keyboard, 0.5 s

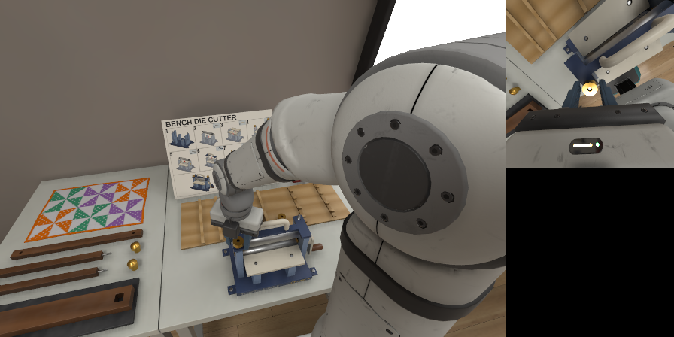R -36 531 359, -1 100 1, 95 1 -31, 35. Base. Camera 1500, 0 63 77, 100 0 0

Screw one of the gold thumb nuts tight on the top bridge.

> e21 x35
